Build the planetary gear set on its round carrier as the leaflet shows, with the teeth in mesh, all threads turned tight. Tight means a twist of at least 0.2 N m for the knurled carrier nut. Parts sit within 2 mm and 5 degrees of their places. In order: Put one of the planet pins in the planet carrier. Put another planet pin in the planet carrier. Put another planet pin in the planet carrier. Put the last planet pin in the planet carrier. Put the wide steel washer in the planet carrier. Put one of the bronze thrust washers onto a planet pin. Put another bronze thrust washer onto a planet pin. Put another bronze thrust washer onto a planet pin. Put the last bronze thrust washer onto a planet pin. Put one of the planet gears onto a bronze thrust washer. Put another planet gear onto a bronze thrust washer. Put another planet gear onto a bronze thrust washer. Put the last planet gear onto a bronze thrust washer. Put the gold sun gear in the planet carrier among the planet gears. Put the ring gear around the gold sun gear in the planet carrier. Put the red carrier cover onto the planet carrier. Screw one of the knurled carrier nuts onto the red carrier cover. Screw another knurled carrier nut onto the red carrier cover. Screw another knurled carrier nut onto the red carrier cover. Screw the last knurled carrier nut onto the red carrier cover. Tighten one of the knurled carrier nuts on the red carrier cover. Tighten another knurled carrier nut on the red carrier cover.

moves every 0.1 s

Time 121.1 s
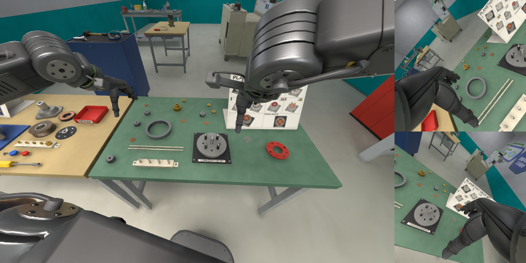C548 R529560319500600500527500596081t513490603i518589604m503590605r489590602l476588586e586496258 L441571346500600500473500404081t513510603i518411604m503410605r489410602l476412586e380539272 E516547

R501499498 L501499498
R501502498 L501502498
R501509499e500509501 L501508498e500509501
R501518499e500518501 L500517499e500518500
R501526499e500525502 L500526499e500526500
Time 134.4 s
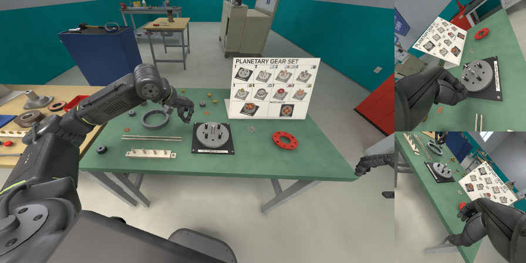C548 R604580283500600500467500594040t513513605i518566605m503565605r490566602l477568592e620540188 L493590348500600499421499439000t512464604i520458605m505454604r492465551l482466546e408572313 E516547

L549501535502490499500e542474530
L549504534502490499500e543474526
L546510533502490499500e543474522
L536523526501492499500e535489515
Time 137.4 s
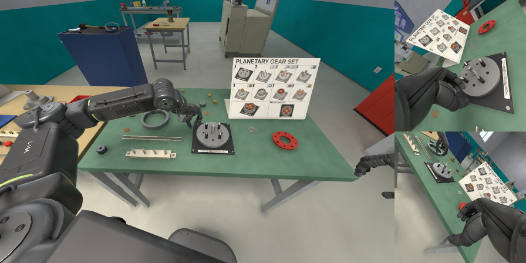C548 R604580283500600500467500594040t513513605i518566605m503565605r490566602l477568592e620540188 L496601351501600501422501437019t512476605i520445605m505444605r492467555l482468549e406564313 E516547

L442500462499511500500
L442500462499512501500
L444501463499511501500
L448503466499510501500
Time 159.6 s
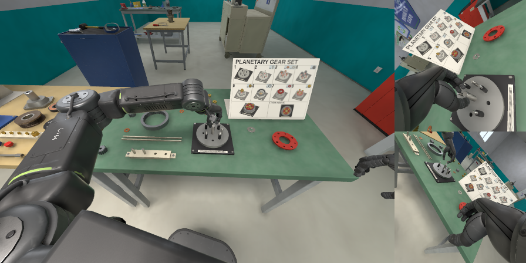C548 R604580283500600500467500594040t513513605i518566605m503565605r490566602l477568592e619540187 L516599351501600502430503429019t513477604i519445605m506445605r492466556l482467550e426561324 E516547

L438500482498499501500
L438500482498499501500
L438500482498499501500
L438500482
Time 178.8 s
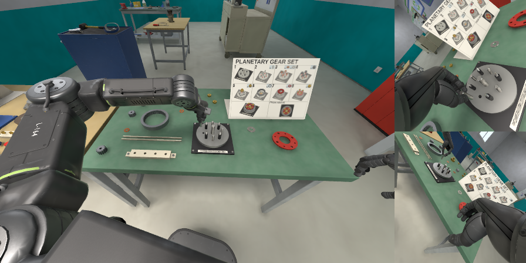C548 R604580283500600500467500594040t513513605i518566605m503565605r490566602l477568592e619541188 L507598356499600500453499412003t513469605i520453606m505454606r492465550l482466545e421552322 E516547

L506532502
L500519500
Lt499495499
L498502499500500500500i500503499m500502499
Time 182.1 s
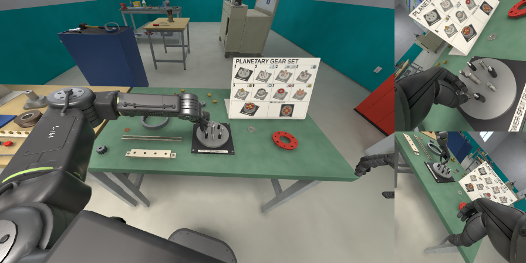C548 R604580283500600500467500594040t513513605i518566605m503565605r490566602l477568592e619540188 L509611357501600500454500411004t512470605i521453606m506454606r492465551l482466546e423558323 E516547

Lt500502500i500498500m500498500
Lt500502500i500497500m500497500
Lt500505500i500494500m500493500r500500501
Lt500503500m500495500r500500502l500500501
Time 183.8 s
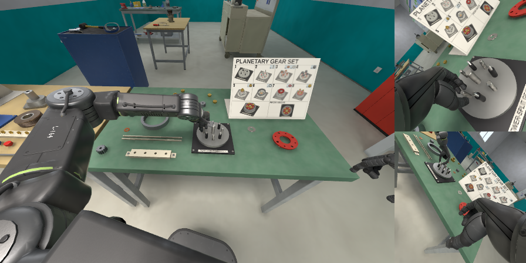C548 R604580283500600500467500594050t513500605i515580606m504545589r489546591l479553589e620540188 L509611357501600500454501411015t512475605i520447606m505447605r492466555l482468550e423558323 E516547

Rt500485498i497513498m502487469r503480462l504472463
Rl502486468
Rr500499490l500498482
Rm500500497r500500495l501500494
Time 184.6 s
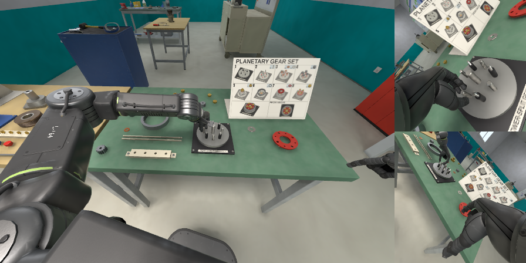C548 R604580284500600500467500594054t513493604i513583604m505537562r492534555l482533550e620540188 L509610357501600500454501411016t512475605i520447606m505446605r492466555l482468550e423558323 E516547

R491502525500497500500t500515491i500484488 L501476499
R486506539500496500500t500513487i500490488 L500467499
R481510549500495500500t500506492i500497494 L495460498500501500500m500501500
R478514555501494500500t500504494i500499498 L488452495500502500500m499503500e487475493
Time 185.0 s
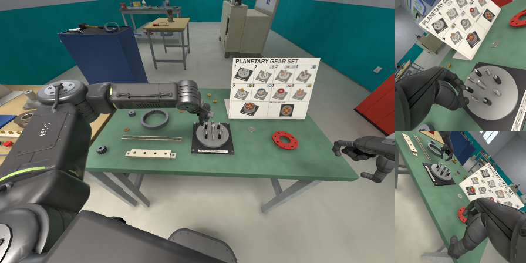C548 R599583297500600499462501592033t513508593i513570592m505537562r492534555l482533550e627550203 L508598356501600500454501411017t512475605i520447606m506444606r492466555l482468550e422554323 E516547

R477518557501494500500t500502500i501497499 L477450490500504500500
R477521556501494499500t500501498i500500499 L464454485500506500500
R477522556501495499500i500501500e494538569 L453464480500508501500
R477523556501495499500e490526563 L444476477499509501500
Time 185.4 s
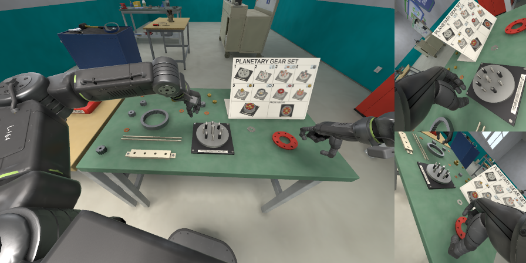C548 R591591317499600499455500589031t513509591i513569591m505537562r492534555l482533550e629568229 L496584351501600501447501415015t512475605i520447606m505447606r492466555l482468550e411547316 E516547

R477522556501494499500e486519560 L440486475499510501500t500504500i500496500m500496500
R478522557501494499500e483512558 L439494475499510501500t500510500i500490500m500490500
R478520557501494499500e479509557 L439498475499510501500t500512500i500488500m500488500
R478517558502494499500e475507556 L439500475499510500500
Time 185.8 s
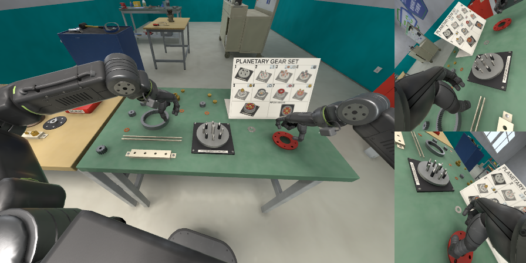C548 R584598338499600498448501586032t513509591i513570591m505537562r492534555l482533550e624573250 L475581343500600501438501422035t512484605i520437606m505437606r492466555l482468550e392550300 E516547

R478513559502494499500 L439500474499511500500m500496499
R478509560502494499500 L439500474499511500500
R478510558501494499500 L440500474499510501500
R479516556502495499500 L442500475499510501500
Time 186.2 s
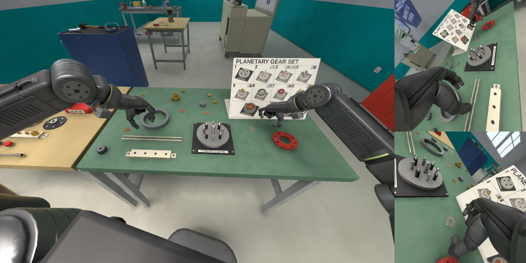C548 R576603359500600498442501581032t513509591i513570591m505537562r492534555l482533550e612575270 L454581334500600501428501430040t512487605i520434606m505434605r492466555l482468550e380555277 E516547

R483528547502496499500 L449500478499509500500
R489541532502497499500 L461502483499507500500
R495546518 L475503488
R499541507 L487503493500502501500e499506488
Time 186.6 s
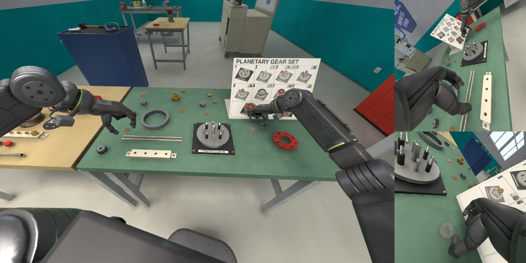C548 R572616370500600499439501579032t513509591i513570591m505537562r492534555l482533550e601579280 L441582329501600500423500436040t512487605i520434606m505434605r492466555l482468550e376558261 E516547

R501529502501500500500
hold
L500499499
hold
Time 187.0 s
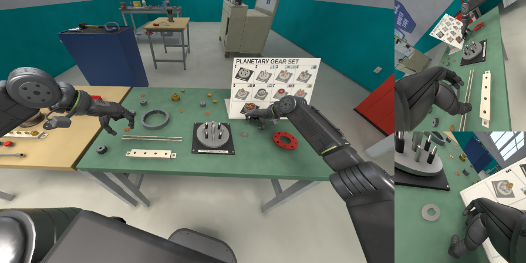C548 R572622370500600500439500579032t513509591i513570591m505537562r492534555l482533550e599582280 L440582328500600500423500437040t512487605i520434606m505434605r492466555l482468550e376559259 E516547

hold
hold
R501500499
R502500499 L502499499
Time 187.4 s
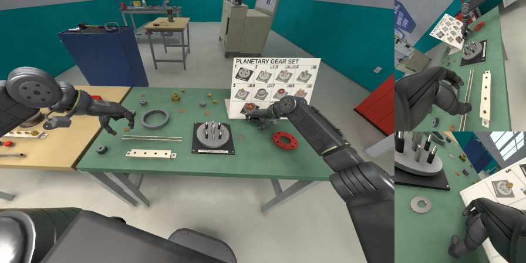C548 R572622370500600500439500579032t513509591i513570591m505537562r492534555l482533550e599582280 L440582328500600500423500437040t512487605i520434606m505434605r492466555l482468550e376559260 E516547

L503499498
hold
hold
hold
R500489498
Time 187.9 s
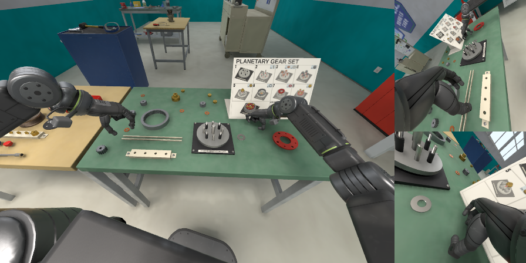C548 R572622370500600500439500579032t513509591i513570591m505537562r492534555l482533550e599582280 L441582328500600500423500437040t512487605i520434606m505434605r492466555l482468550e376559260 E516547

R500478498
R498462497
R494452494
R482453485 L500499499
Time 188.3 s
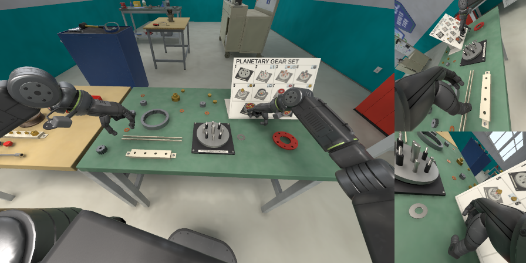C548 R571611370500600500439500579032t513509591i513570591m505537562r492534555l482533550e601578280 L441582328500600500423500437040t512487605i520434606m505434605r492466555l482468550e376559260 E516547

R471464475
R463489469500500500500
R463513468
R472536476
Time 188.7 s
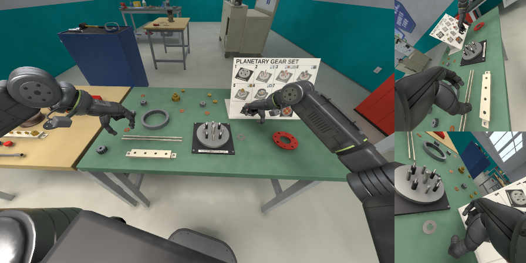C548 R560604361501600501439500579032t513509591i513570591m505537562r492534555l482533550e605578277 L440582328500600500423500437040t512487605i520434606m505434605r492466555l482468550e376559260 E516547

R483547485
R493545493
R497534496
R500519498
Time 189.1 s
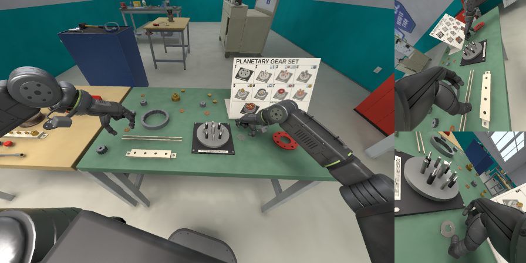C548 R556619357500600500439500579032t513509591i513570591m505537562r492534555l482533550e604586274 L440582328500600500423500437040t512487605i520434606m505434605r492466555l482468550e376559260 E516547

hold
R501502499
hold
hold
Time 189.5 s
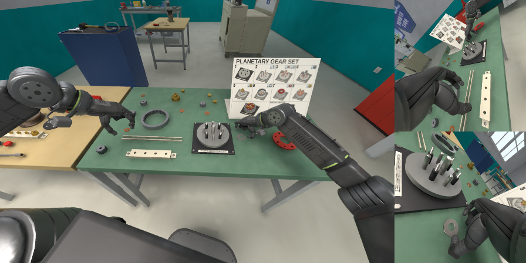C548 R556622357500600500439500579032t513509591i513570591m505537562r492534555l482533550e604587274 L440582328500600500423500437040t512487605i520434606m505434605r492466555l482468550e376559260 E516547

R500507498
R499514497
R499518497
R500517498
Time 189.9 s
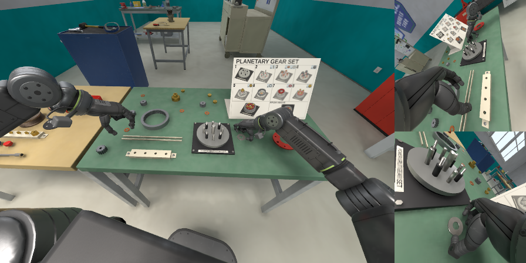C548 R555626357500600500439500579032t513509591i513570591m505537562r492534555l482533550e603588273 L440582328500600500423500437040t512487605i520434606m505434605r492466555l482468550e376559260 E516547

R500511499
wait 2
Rt500503500i500497500
Rt500505500i500495500
hold
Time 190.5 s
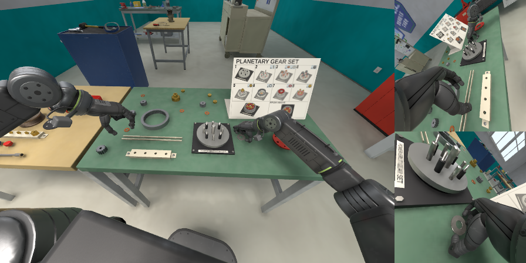C548 R555628357500600500439500579028t513511591i513568591m505537562r492534555l482533550e603590273 L441582328500600500423500437040t512487605i520434606m505434605r492466555l482468550e376559260 E516547

Rt501505500i501495500
Ri501495500
Rt501503500i501495500
Ri500495500
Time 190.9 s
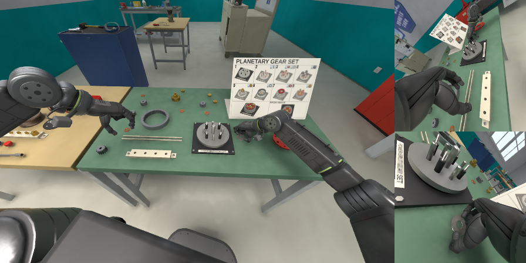C548 R555628357500600500439500579021t514516591i514562591m505537562r492534555l482533550e603590273 L441582328500600500423500437040t512487605i520434606m505434605r492466555l482468550e376559260 E516547

Rt500498500i500499500
Rt499501499i500497499m500500499r500500499
Rt500503499m500500497r500500498l500500498
Ri501495499r500500497
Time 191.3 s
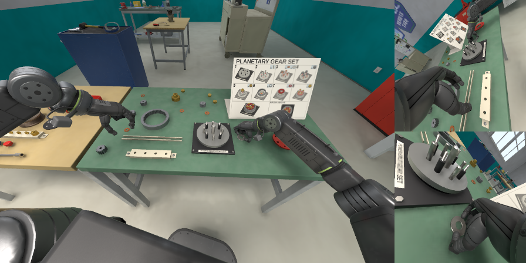C548 R555628357500600500439500579021t513515591i514560591m505537561r492534555l482533550e603590273 L441582328500600500423500437040t512487605i520434606m505434605r492466555l482468550e376559260 E516547

Rt501505499m500500497
Ri501494499m500500497r500500498l500500498
Rt500505498r500500498
Rt500506498i501493498m500500497r500500498l501501498
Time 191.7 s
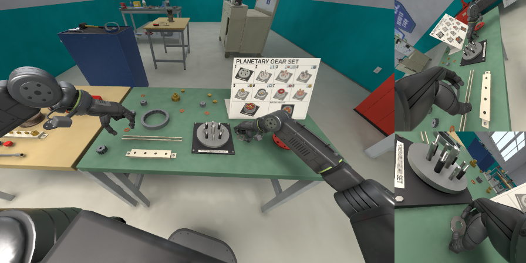C548 R555628357500600500439500579020t514516591i514560591m505537557r492534551l482533547e603590273 L441582328500600500423500437040t512487605i520434606m505434605r492466555l482468550e376559260 E516547

hold
Rt500507498i501492498m500500498r500500498l501501498
R501495499m500500498r500500498l500500498
R501489499
R501483499
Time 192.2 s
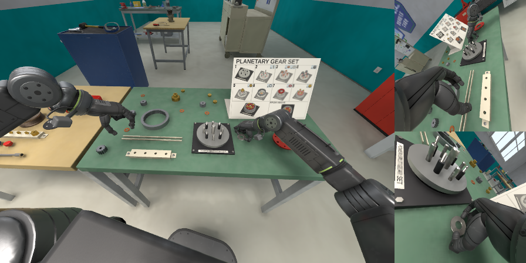C548 R555627357500600500439500579020t513516591i514560592m505537554r492534549l482534544e603589273 L441582328500600500423500437040t512487605i520434606m505434605r492466555l482468550e376559260 E516547

R500480499i501492497m500501498r499501499l500501499e503489503
R500477498
R498473498
R492464499500502500500
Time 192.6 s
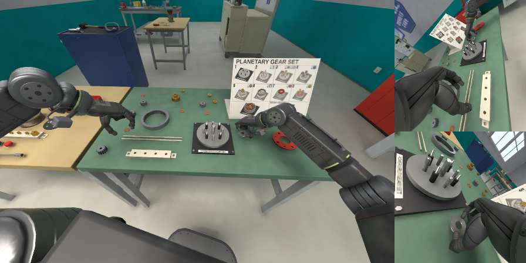C548 R555620357500600500439500579021t513516591i514560592m505538552r491535548l482535544e604585274 L441583328500600500423500437040t512487605i520434606m505434605r492466555l482468550e376559260 E516547

R483456499500504500500r500501499l500501499
R470456499500508500500
R458462498500510501500e488476521
R447473498500513501500e484472524
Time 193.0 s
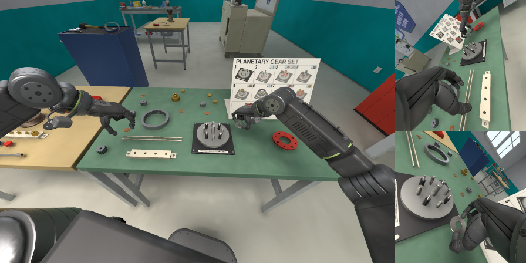C548 R546605357500600500446500584021t514516591i514560592m505538552r491535547l482536543e602579279 L440583328500600500423500437040t512487605i520434606m505434605r492466555l482468550e376559260 E516547

R443484498500514500500e478472526
R443493498500514500500e473474526
R447499498501513500500e472478523
R462507498501510501500e478482517
